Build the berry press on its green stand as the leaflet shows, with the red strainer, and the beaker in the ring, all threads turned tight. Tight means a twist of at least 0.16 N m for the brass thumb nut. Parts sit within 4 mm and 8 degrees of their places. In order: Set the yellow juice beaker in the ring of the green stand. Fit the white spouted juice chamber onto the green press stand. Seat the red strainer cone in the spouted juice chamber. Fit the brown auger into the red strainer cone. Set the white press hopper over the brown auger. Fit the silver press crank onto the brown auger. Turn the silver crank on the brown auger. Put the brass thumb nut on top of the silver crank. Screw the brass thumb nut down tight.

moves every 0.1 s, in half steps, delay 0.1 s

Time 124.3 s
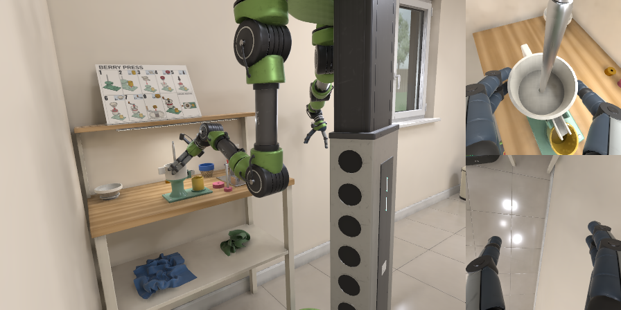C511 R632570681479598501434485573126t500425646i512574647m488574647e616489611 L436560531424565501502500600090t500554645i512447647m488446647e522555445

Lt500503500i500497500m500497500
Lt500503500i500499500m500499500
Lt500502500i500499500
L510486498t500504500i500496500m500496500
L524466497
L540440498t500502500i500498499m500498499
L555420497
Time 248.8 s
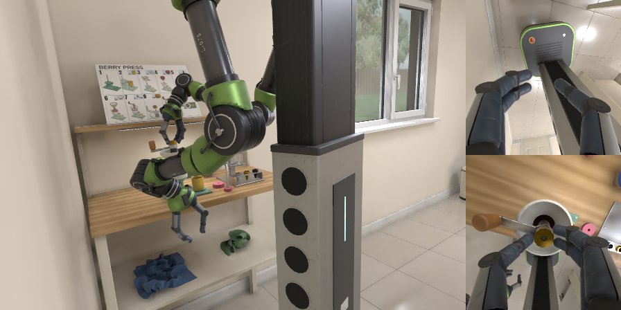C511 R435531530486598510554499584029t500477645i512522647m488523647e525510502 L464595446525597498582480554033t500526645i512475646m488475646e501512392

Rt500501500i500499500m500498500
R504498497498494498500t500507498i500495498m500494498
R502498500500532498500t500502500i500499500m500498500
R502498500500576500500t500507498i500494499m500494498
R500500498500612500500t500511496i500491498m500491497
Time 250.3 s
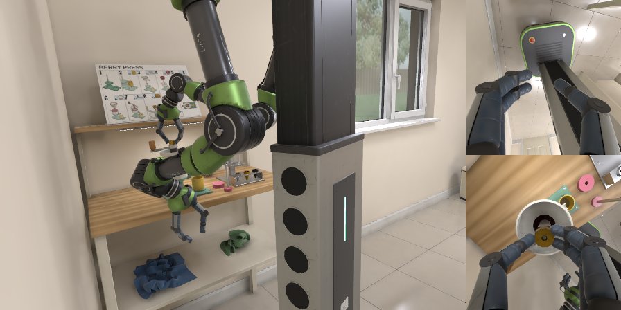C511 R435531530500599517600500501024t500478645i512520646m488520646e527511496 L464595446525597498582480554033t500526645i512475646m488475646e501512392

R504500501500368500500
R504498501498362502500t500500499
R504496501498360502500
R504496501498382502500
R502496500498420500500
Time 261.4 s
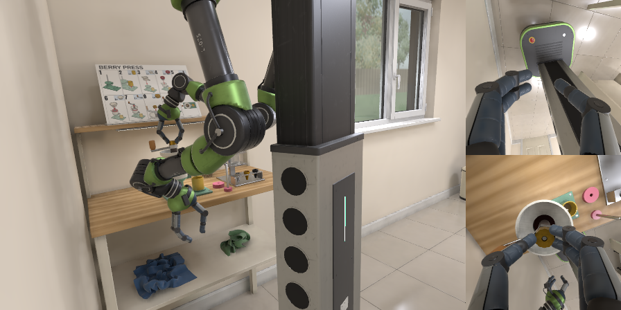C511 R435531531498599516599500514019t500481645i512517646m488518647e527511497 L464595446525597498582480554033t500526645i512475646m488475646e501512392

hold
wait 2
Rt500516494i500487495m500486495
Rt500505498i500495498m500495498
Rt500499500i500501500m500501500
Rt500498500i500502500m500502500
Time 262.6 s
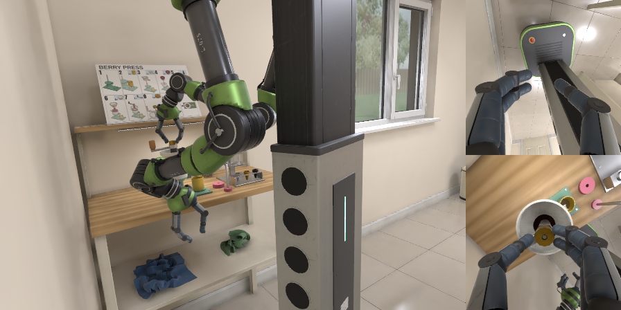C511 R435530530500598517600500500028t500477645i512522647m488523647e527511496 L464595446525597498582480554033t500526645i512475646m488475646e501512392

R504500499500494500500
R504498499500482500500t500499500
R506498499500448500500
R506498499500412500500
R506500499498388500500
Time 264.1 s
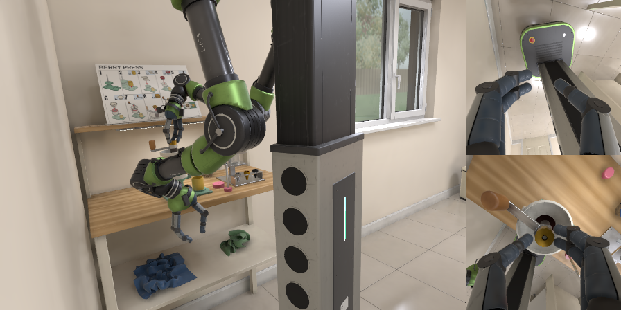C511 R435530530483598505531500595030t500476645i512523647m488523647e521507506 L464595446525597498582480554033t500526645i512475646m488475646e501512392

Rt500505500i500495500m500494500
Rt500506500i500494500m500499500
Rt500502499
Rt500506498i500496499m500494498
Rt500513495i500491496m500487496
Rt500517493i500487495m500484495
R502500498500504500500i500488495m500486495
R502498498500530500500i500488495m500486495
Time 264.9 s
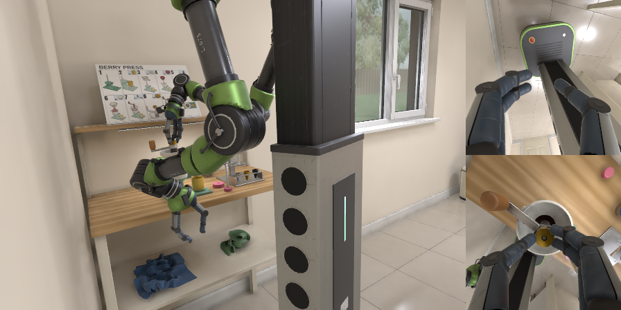C511 R435530530484599505532500595020t500481645i512518647m488518647e521507506 L464595446525597498582480554033t500526645i512475646m488475646e501512392

R502498498500560500500
R502498498500582500500t500517493i500487495m500485494
R502498498500586500500t500516494i500488496m500486495
R502498498500562502500t500518493i500486495m500484494
R502498498500534502500t500520491i500485494m500483493
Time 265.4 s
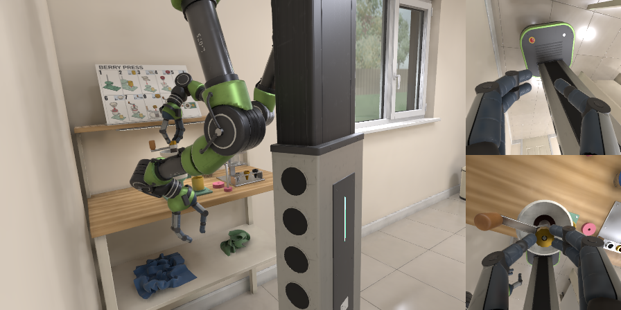C511 R435530530488599511567500574019t500481645i512517646m488518647e525510502 L464595446525597498582480554033t500526645i512475646m488475646e501512392

Rt500522490i500483493m500481493
Rt500520492i500485494m500483494
Rt500521491i500484494m500482493
Ri500483493m500481492
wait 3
R504500497
hold
hold
R502500498500528500500
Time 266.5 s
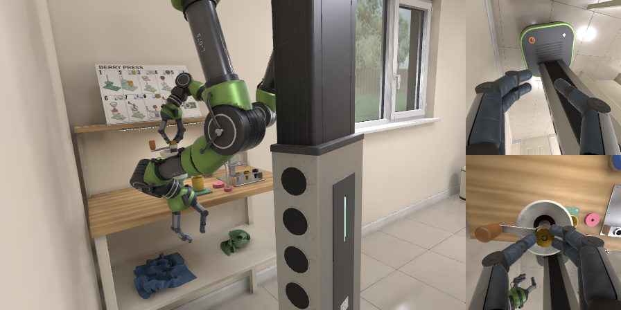C511 R435530530489599513577500564019t500482645i512517646m488518647e526511501 L464595446525597498582480554033t500526645i512475646m488475646e501512392

R502500498500558500500
R502500498500580500500
R500498498500582500500
R502498498500558502500
R502498498500530502500
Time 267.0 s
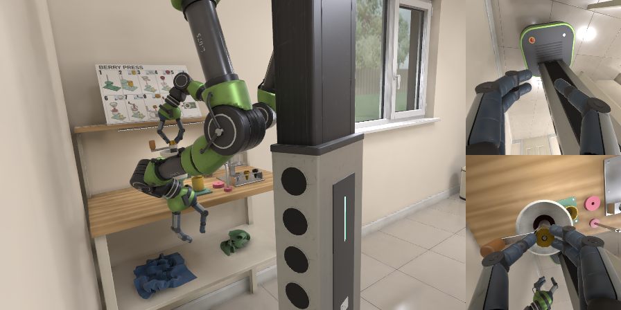C511 R435530531496599516596500530019t500482645i512517646m488518646e527511498 L464595446525597498582480554033t500526645i512475646m488475646e501512392

hold
hold
hold
R502500498500532500500
R502500498500556500500
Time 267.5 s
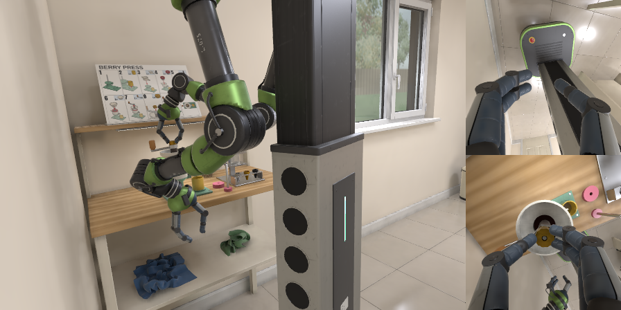C511 R435530531497599517599500517019t500482645i512517646m488518646e528511497 L464595446525597498582480554033t500526645i512475646m488475646e501512392

R502498498500554500500
R502498498
hold
hold
hold
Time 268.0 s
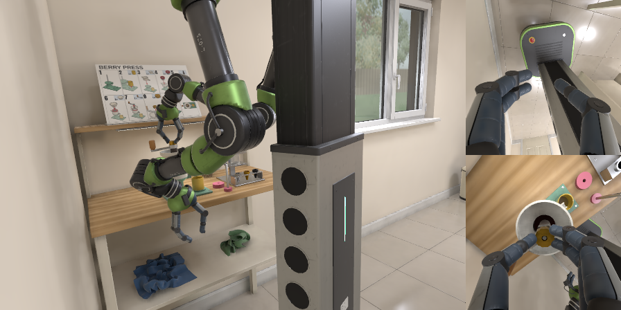C511 R435530531502599517599500490019t500482645i512517646m488518646e526511496 L464595446525597498582480554033t500526645i512475646m488475646e501512392

Rt500517493i500487495m500486495
Rt500506498i500495499m500495499
Rt500499500i500501500m500501500
Rt500498500i500502500m500502500
Rt500497500i500503500m500503500
Rt500497500i500503500m500503500
Ri500503500
hold
Rm500501500
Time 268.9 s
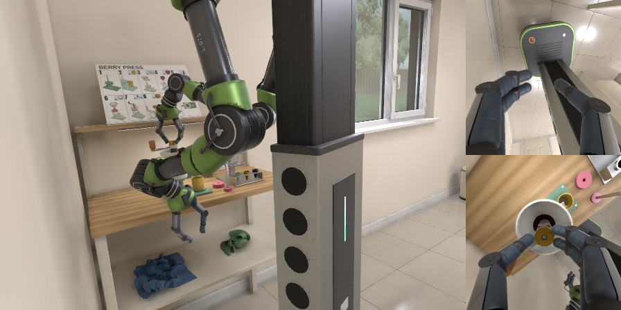C511 R435530530502599517599500489029t500476645i512522647m488522647e526511496 L464595446525597498582480554033t500526645i512475646m488475646e501512392

R502498500500494500500
R502500500500482500500t500499500i500501500m500501500
R504500499500444500500
R506500499500404500500
R506498499500376502500
R506498501498364502500
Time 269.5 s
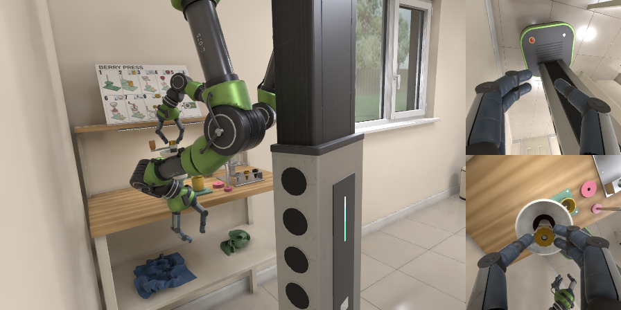C511 R435531530498599517598499517031t500476645i512523647m488523647e527511497 L464595446525597498582480554033t500526645i512475646m488475646e501512392

R504498501498362502500
R502496502498368502500
R502496500498400500500
R502496500498440500500
R504498499498472498500
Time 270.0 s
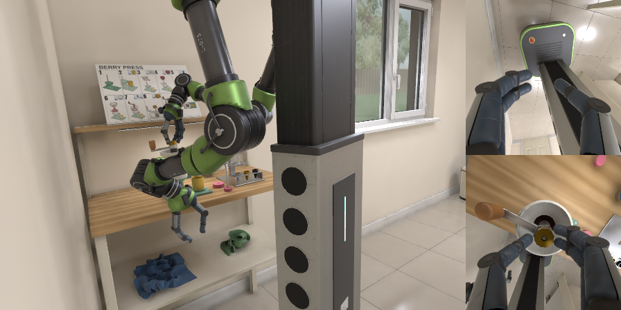C511 R435531530484598508542500591031t500475645i512524647m488523647e522508505 L464595446525597498582480554033t500526645i512475646m488475646e501512392

hold
hold
Rt500504500i500495500m500495500
Rt500505500i500494500m500494500
Rt500505500m500494500
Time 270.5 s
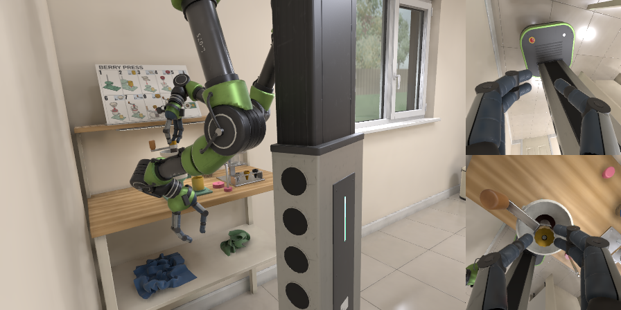C511 R436530530484599505531500595031t500475645i512523647m488523647e520507506 L464595446525597498582480554033t500526645i512475646m488475646e501512392

Rt500505500i500494500m500494500
Rt500504499i500496499m500496499
Rt500512495i500490496m500490496
Rt500520491i500484493m500484493
Rt500522490i500483493m500482493
R502498498500506502500i500483493m500482493
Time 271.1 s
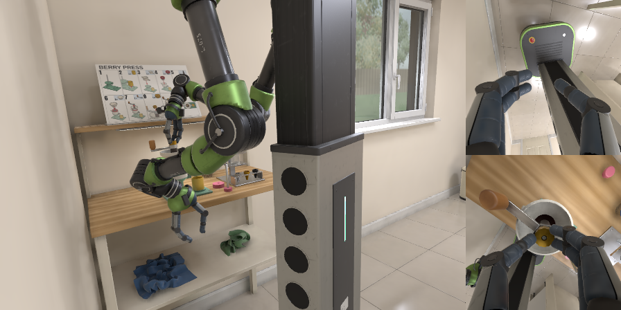C511 R435531530484599505531500595019t500481645i512518646m488518647e520507506 L464595446525597498582480554033t500526645i512475646m488475646e501512392

R502498498500530502500
R500498498500556500500
R500498498500576500500
R500498498500584500500
R500498498500586502500
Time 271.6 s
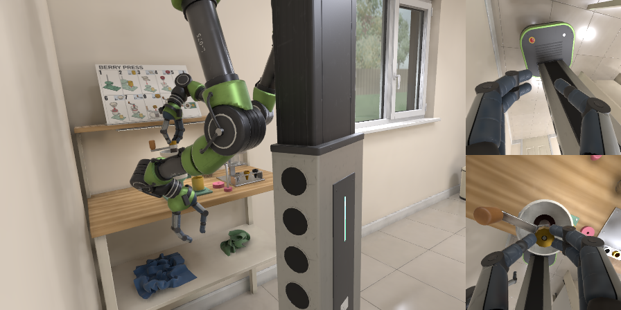C511 R435531530487599510560500580019t500481645i512517646m488517647e523509503 L464595446525597498582480554033t500526645i512475646m488475646e501512392

R500498498500582502500
R500498498500558502500
hold
hold
hold
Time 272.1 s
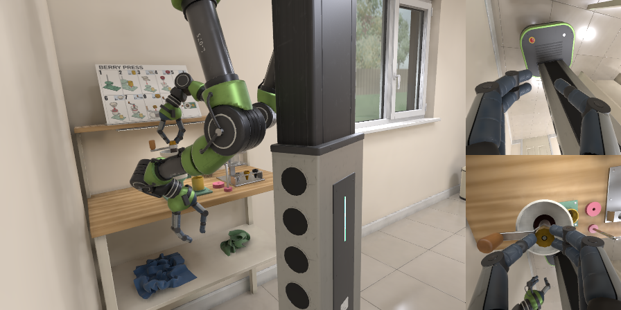C511 R435531530492599515589500546019t500481645i512517646m488518647e527511499 L464595446525597498582480554033t500526645i512475646m488475646e501512392

hold
R502498498500530500500
R500498498500558500500
R500498498500580500500
R500498500502580502500
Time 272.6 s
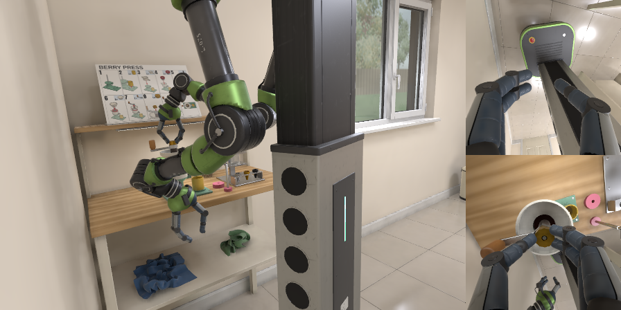C511 R435531530496599516596500526019t500481645i512517646m488518647e528511498 L464595446525597498582480554033t500526645i512475646m488475646e501512392

R500498500502558502500
hold
hold
hold
hold
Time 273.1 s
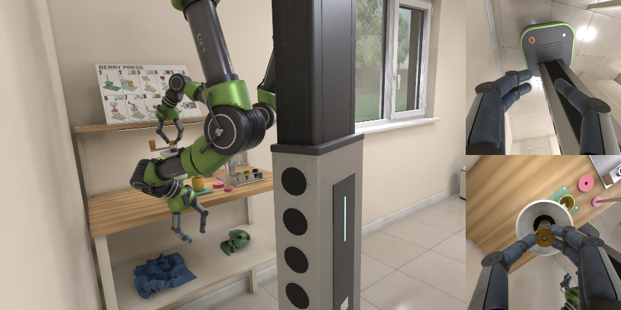C511 R435531531501599517600500495019t500482644i512517646m488518647e527511496 L464595446525597498582480554033t500526645i512475646m488475646e501512392

Rt500515494i500487495m500486495
Rt500505499i500495499m500495499
Rt500499500i500501500m500501500
Rt500498500i500502500m500502500
R502498498t500497500i500503500m500503500
Rt500497500i500503500
hold
Rt500500499
Rt500501500i500501500m500502500
R504498499500496500500t500499500
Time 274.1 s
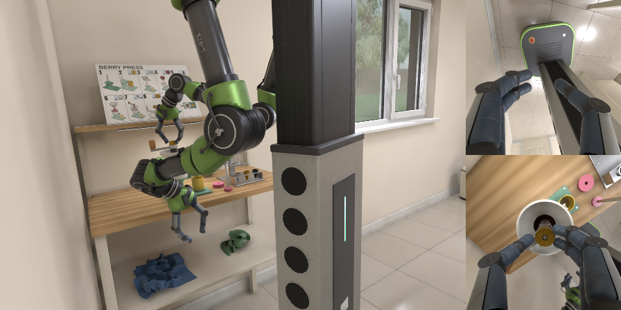C511 R435530530501598517600500495027t500477645i512522647m488522647e527511496 L464595446525597498582480554033t500526645i512475646m488475646e501512392

R504500499500482500500
R506500499500446500500t500498501i500501500
R506500499500408500500
R506498501498382500500m500500499
R504498501498370500500
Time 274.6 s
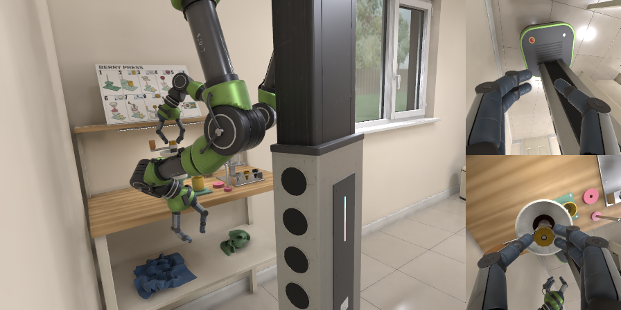C511 R435531530495598517595499530031t500476646i512523647m488524647e528512497 L464595446525597498582480554033t500526645i512475646m488475646e501512392

R504498501498366500500
R502498502498372500500
R502496500498404500500
R502496500498442500500
hold
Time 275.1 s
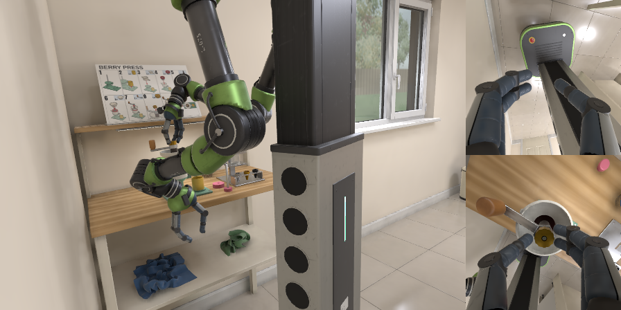C511 R435531530484598507538500593031t500475646i512523647m488523646e522508505 L464595446525597498582480554033t500526645i512475646m488475646e501512392

hold
hold
Rt500505500i500495500m500496501
Ri500494500
Rt500505500i500494500m500495500
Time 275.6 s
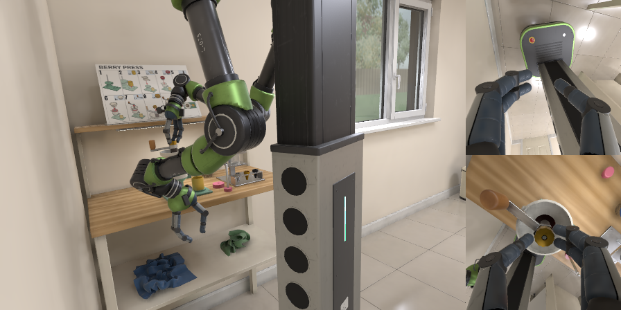C511 R435530530484599505531500595029t500476646i512523647m488523646e521507506 L464595446525597498582480554033t500526645i512475646m488475646e501512392

Ri500494500m500494500
Rt500501499i500498499m500498499
Rt500509497i500492497m500493498
Rt500518493i500487495m500487495
Rt500524489i500482492m500482493
R502498498500504500500t500522490i500482493m500483493
R502498498500522500500
R502498498500546500500
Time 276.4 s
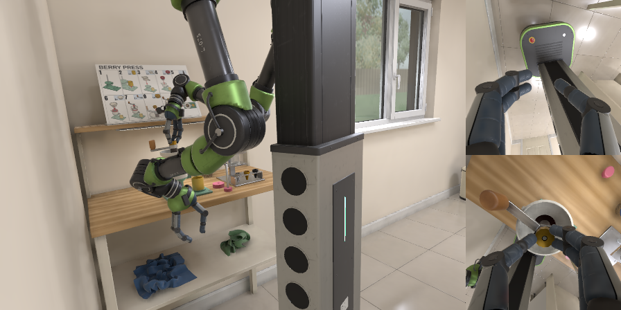C511 R435531530484599505532500595019t500482645i512517647m488518646e521507506 L464595446525597498582480554033t500526645i512475646m488475646e501512392

R502498498500562502500m500482493
R502498498500568502500
R502498498500570502500
R502498498500568500500
R504498497498550500500
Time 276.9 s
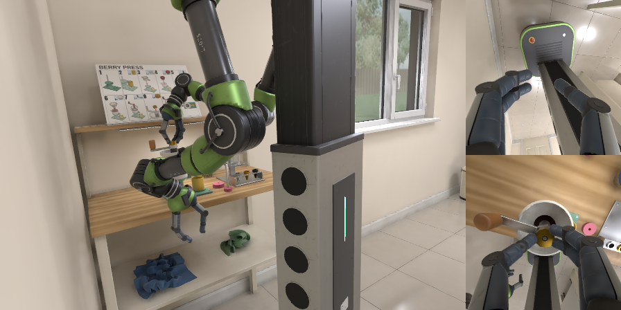C511 R435531530487599512567500574019t500482645i512517647m488519647e525510502 L464595446525597498582480554033t500526645i512475646m488475646e501512392

R505498497
Ri500486494m500479492
hold
hold
Rt500511496i500493497m500489496
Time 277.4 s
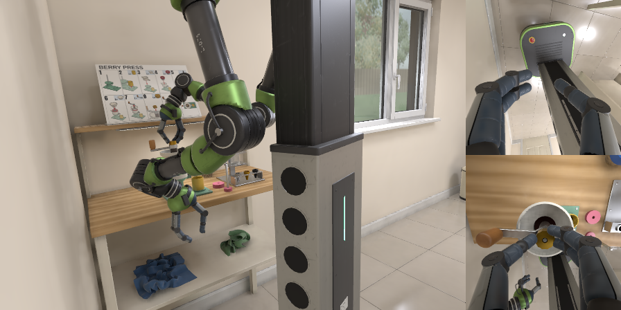C511 R434531531490599514581500558018t500482644i512514646m488520647e526511500 L464595446525597498582480554033t500526645i512475646m488475646e501512392

Rt500499500i500499500m500499500
Rt500498500i500501500m500501500
Rt500498500i500503500m500502500
Rt500497500i500504500m500504500
Rt500496500i500507499m500504500
Rt500495500i500507499m500502500
Rt500497500
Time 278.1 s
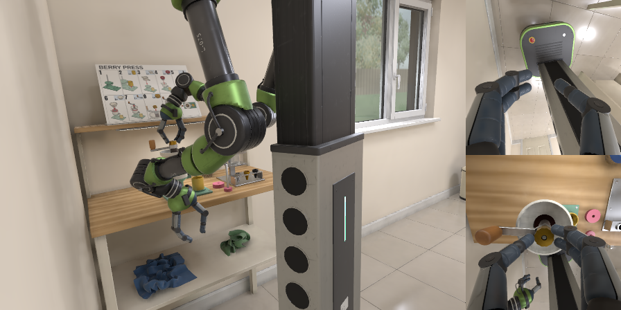C511 R435530530490599513582500558028t500477645i512521647m488524647e527511500 L464595446525597498582480554033t500526645i512475646m488475646e501512392

R504488499502500502500t500492500i500509500m500506499
R511470496t500487500i500513500m500513499
R532458485507500505500
R564460474517500511500m500508500
R589468465524500516500
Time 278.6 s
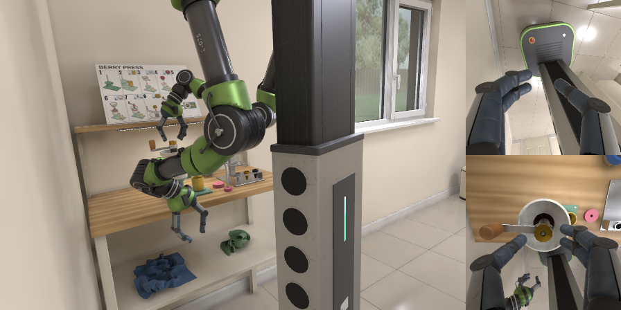C511 R437527530489598515582500558053t500464645i512535646m488535646e528511500 L464595446525597498582480554033t500526645i512475646m488475646e501512392

R604476460526500517500
R597480464524500517500
R580484471519500514500
R552490483514500509500
R527494490
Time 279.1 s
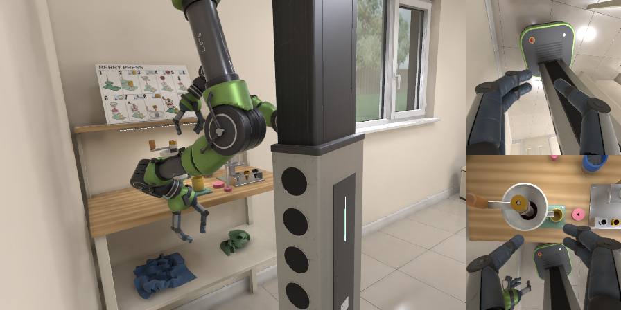C511 R456521523477592531581501558059t500462645i512537646m488537646e550516489 L464595446525597498582480554033t500526645i512475646m488475646e501512392

hold
hold
hold
R502500500
hold
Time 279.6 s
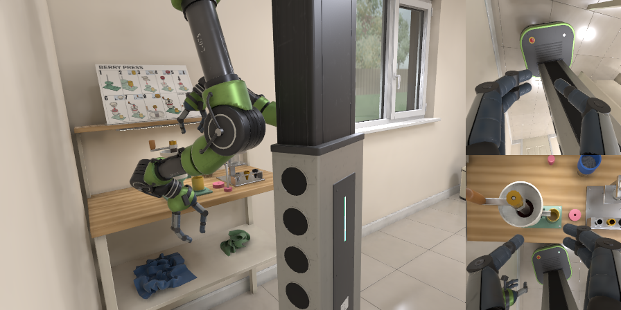C511 R459520522475591534581500558059t500462645i512537646m488537646e555516487 L464595446525597498582480554033t500526645i512475646m488475646e501512392

hold
R502500500
R500502500
hold
hold
hold
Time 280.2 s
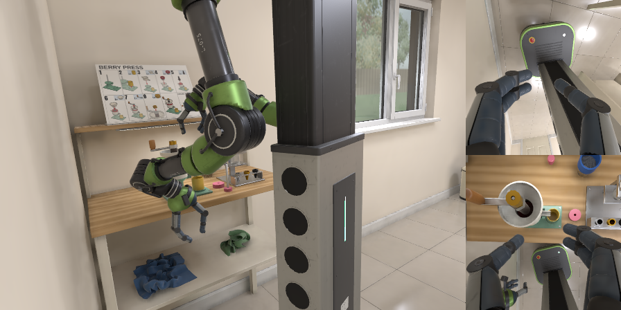C511 R459521522476591534581500558059t500462645i512537646m488537646e555516487 L464595446525597498582480554033t500526645i512475646m488475646e501512392

hold
hold
hold
hold
hold
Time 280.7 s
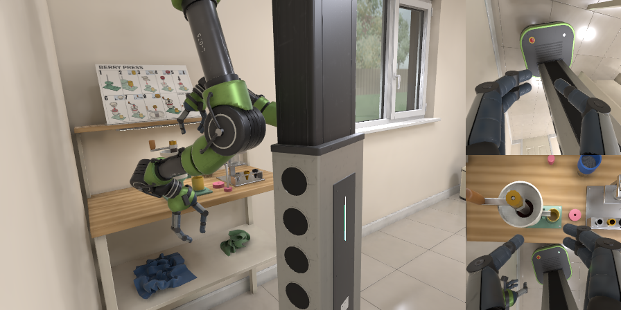C511 R459521522476591534581500558059t500462645i512537646m488537646e555516487 L464595446525597498582480554033t500526645i512475646m488475646e501512392

hold
hold
hold
hold
hold
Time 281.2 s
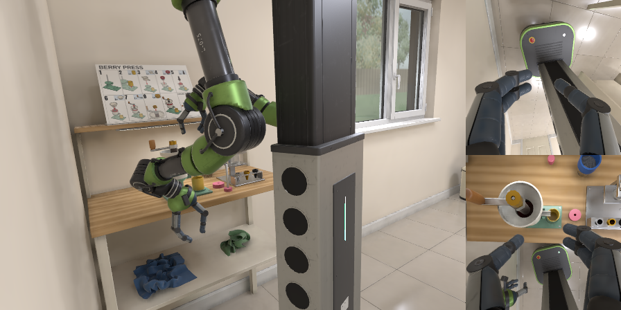C511 R459521522476591534581500558059t500462645i512537646m488537646e555516487 L464595446525597498582480554033t500526645i512475646m488475646e501512392

done
